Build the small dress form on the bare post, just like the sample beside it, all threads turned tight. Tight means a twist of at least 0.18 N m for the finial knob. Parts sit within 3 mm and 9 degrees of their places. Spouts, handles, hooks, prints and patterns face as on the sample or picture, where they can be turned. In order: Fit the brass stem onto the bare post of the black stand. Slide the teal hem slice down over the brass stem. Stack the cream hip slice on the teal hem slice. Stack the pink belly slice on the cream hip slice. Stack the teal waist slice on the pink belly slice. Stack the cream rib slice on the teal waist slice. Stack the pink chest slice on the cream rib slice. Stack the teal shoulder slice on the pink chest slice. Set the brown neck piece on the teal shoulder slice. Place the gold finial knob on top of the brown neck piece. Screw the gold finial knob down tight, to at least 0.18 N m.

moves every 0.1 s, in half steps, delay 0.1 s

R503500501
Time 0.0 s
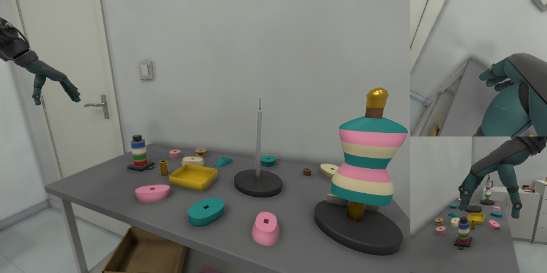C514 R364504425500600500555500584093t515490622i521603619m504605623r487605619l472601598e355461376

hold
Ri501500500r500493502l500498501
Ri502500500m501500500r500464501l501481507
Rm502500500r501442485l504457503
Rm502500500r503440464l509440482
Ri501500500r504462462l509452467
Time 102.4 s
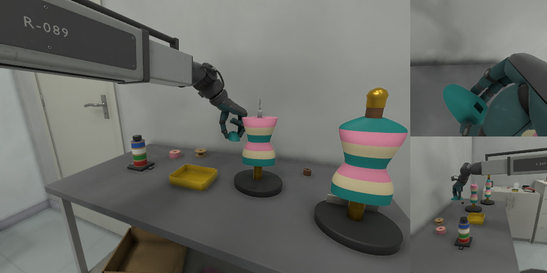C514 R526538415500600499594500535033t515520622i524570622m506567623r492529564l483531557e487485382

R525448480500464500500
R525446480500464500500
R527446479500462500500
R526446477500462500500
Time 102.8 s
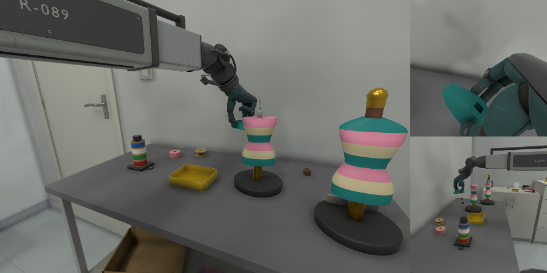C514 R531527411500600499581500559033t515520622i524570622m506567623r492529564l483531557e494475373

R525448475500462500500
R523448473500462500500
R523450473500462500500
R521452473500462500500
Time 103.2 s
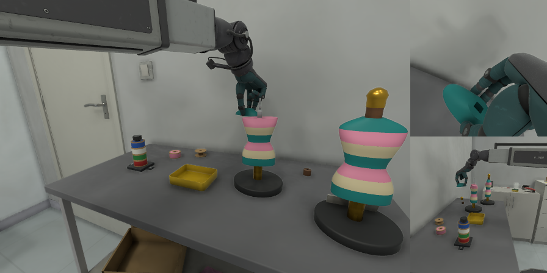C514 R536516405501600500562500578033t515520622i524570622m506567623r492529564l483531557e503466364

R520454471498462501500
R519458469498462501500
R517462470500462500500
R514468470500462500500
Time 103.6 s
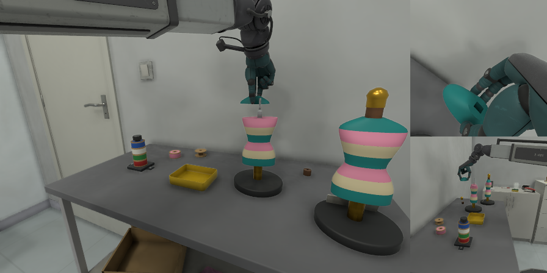C514 R539507399501600500538500592033t515520622i524570622m506567623r492529564l483531557e512459357

R513470468500462500500
R509474466498464501500
R505480466498464501500
R502486470498470501500
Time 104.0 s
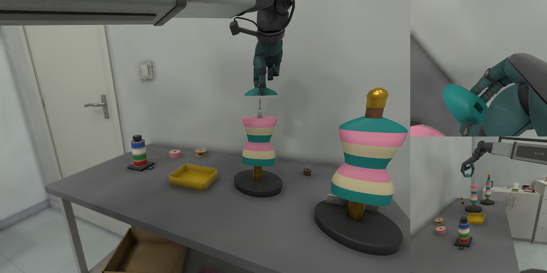C514 R541501392501600500512500599033t515520622i524570622m506567623r492529564l483531557e520454351

R500492474500478500500t500511498r499500498
R498496485500486500500
R500500496
hold
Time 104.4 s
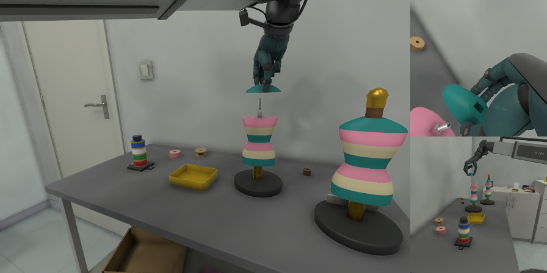C514 R541500388501600500500500600033t515520622i524570622m506567623r492529564l483531557e523453348

hold
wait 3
R498502501
hold
hold
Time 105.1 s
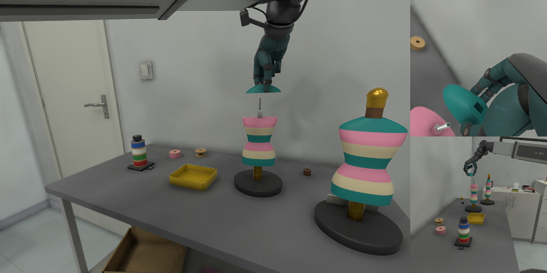C514 R541500388501600500501500600033t515520622i524570622m506567623r492529564l483531557e523453348

hold
R490502485498502501500
R482504471
R482506471498502501500
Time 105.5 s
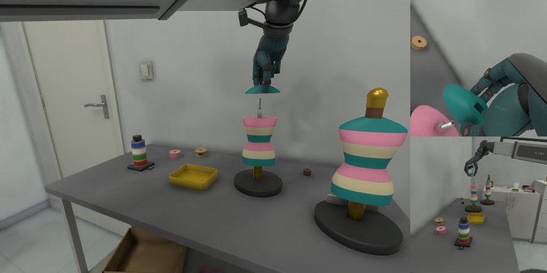C514 R539501385501600499502501600033t514520622i524570622m506567623r492529564l483531557e521453345

R488508481
R495514492
R499518498
R501526502
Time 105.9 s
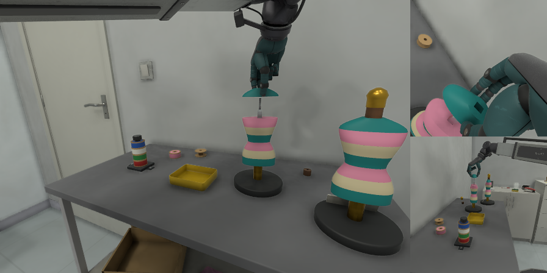C514 R537503382500600499502501600033t514520622i524570622m506567623r492529564l483531557e519456343

R501532502
R501536502
R501536502
R500536500
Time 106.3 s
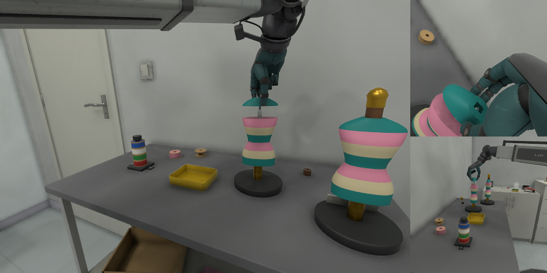C514 R537510382500600499502501600033t514520622i524570622m506567623r492529564l483531556e519461343

R500536500
R499530503
R499524503t501508499i499497500m500495499r500500499
R501512502t500503500i500499500m500499500
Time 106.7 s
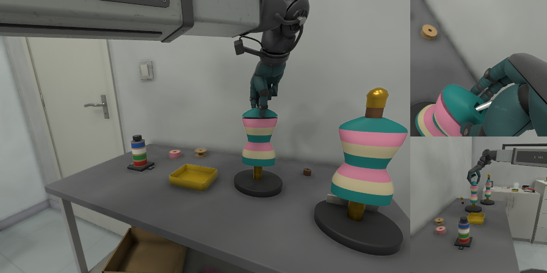C514 R537517382500600499502501600034t514519622i524570622m506567623r492529564l483531557e519467342

R501502502t500500499i500501500m500501500r499500500l499500500
R501500502t500500499r499500500l499500500
Rt500499500i500501500m500501500r500500499l501500500
Ri500501500m500501500r501500500l501500500
Rt500497500i500503500m500504500
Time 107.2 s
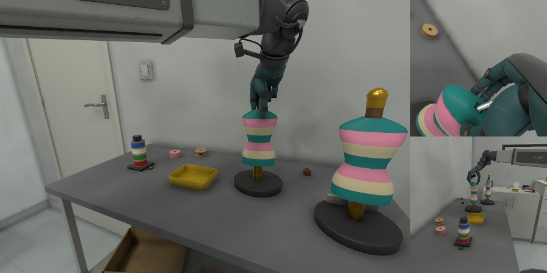C514 R537517382500600499502501600037t514517622i524571623m506568623r492529564l482531556e519467342

Rt500495500i500507500m500508500r500500503l500500502
Rt500496500m500510500l500500508
R504496502t500499500r499501509l500500510
R517486501t500502500i500502500l500501510
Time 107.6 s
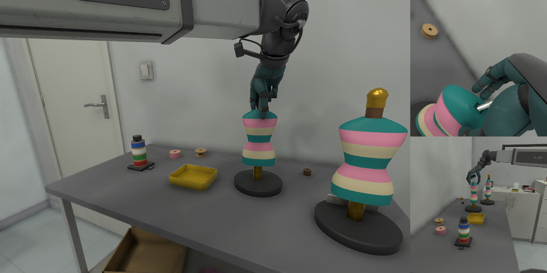C514 R537517382500600499502501600049t514513622i524578623m506578623r492529570l482531562e519467343

R533472500l500501506
R552460500r500501503l500501505
R565462502t501501500i500499500m500498500r500502503l500501504
R577494506t501504500i500495500m500495500
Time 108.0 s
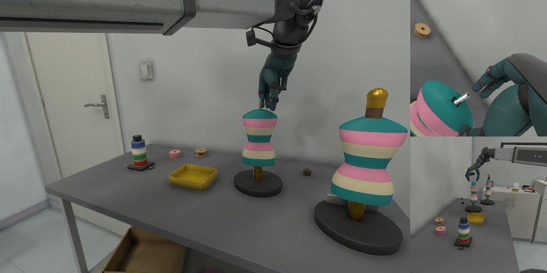C514 R547510382500600499502501600048t515515622i524579623m506579623r492531577l482532569e528461343

R581536513500502500500t500505500m500495500
R578568519t500504500i500495500m500495500
R570582522500504500500
R562590523502504499500t500502500
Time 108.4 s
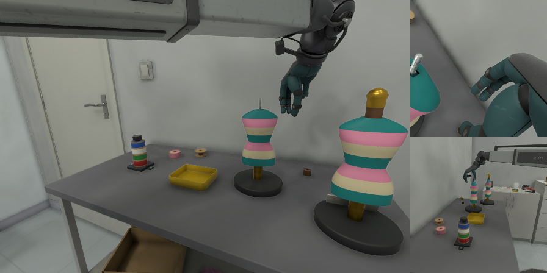C514 R563521385499600499504501600038t515520622i524573623m506573623r491532578l482532571e544470347

R555594524502506499500t500501500i500501501m500499500
R552594526502506499500t500506499i500498500m500497499r500499498l501500498
R553592528500508500500t500502500i500499500m500501500r500499500l501500500
R558588525500508500500m500501500
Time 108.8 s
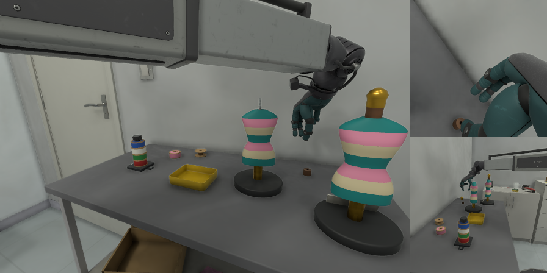C514 R575541390499600499508501600032t515524621i524571623m506571622r492531577l482532569e555487352

R559582522502508499500
R548566517501506497500
R534548512499506498500
R516524507
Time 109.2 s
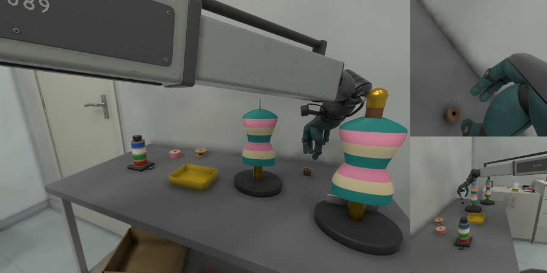C514 R585555394499600499513501599034t515523622i524572623m506572623r492531578l482532570e563500355

R504508502
R498500501502500499500
hold
R500498500
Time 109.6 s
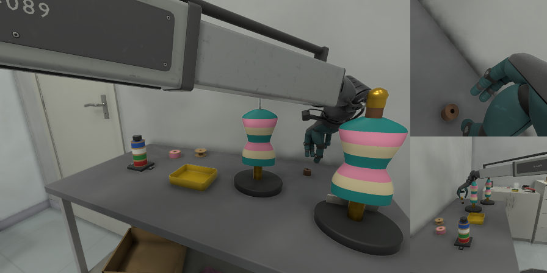C514 R585556394499600500513500599034t515523622i524572623m506572623r492531578l482532570e564501355

hold
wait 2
R500498500
hold
hold
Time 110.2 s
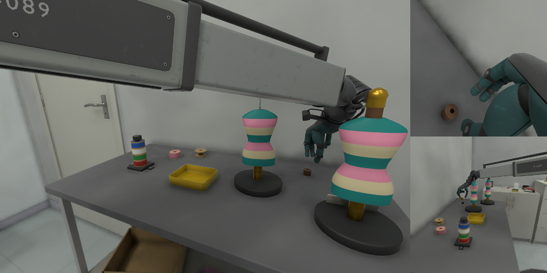C514 R586556394499600500513500599034t515523622i524572623m506572623r492531578l482532570e564501355

hold
R490516504
R483532503
R482546505
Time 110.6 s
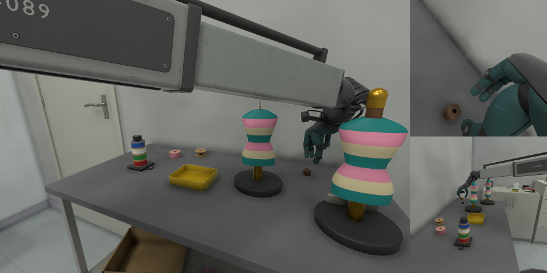C514 R583560394499600500513500599034t515523622i524572623m506572623r492531578l482532570e562503355

R486552504t500501500i500499500m500499500
R492546503t500505500i500496500m500496500
R498530501
R500514500t500504500i500496500m500496500
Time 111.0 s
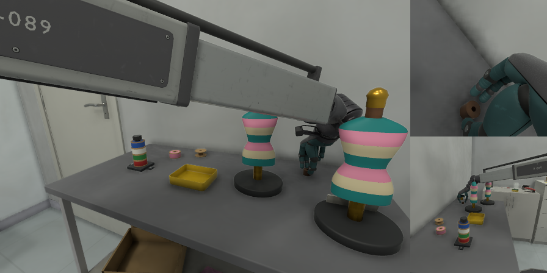C514 R582568394499600500513500599027t515526622i524569623m506569623r492531578l482532570e561511355

R500504500t500504500i500496500m500496500
Rt500504500i500496500m500496500
Rt500504500i500495500m500496500
Rt500504500i500495499m500496500
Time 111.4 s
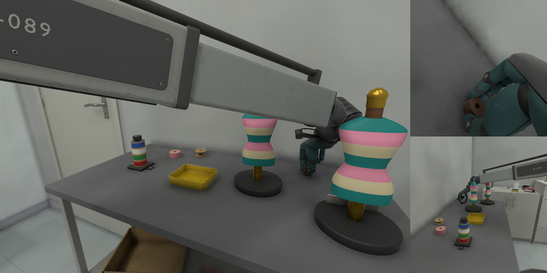C514 R582568394499600500513500599018t515530622i524564623m506564623r492531578l482532570e561512355

Rt500499500i500497500m500495500
Rt500502499i500499500m500499500
Rt501508498i499498500m500499499r500500498l500500499
Rt501513496i499496499m500497498r500499496l501499497
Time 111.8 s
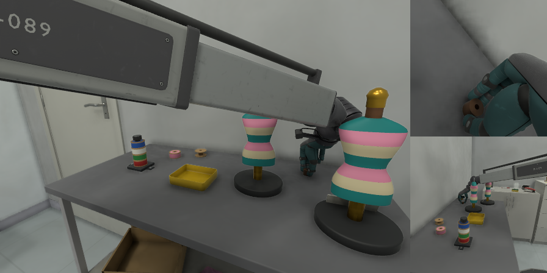C514 R582568394499600500513500599018t515530622i524563623m506563623r492531578l482532570e561512355

Rt501509497i499496499m500497498l502499496
Rt501509497i499494499m500495498r500499496l502500496
Rr500499496l502500496
Rr500499496l501499496
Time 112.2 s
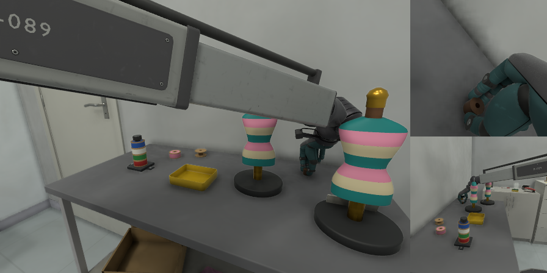C514 R582568394499600500513500599016t515532622i524563623m506563623r492530574l483531565e561512355

Rr500499496l501499496
R498492501t501510497r500499496l500499496
R498476501m500495498r500499496
R497454499r500499496l500500498
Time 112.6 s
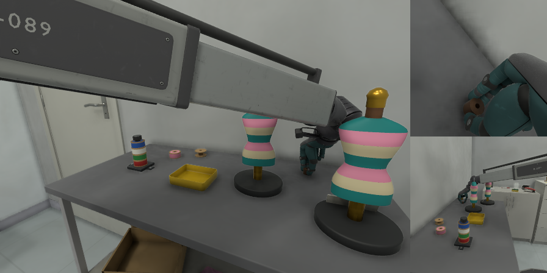C514 R582566394499600500513500599016t515531622i524562623m506563622r492529569l483530560e560510355

R495430496500498500500t501511497r500499496l501501498
R486414490r500500496
R474406488498498501500l500501499
R459406491498498501500t501513496i499494499m499494498
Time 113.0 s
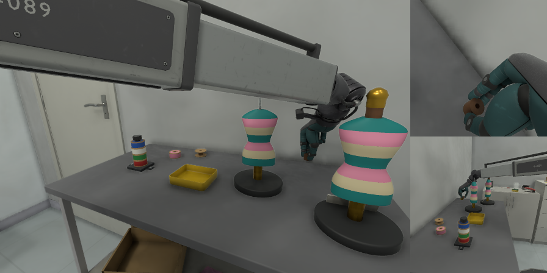C514 R579549392500600500512500599016t515531622i524562623m507563622r492528566l484531557e558495353

R450410499501498502500r500500497
R443416507
R441422516t502512496r500501498
R443432519
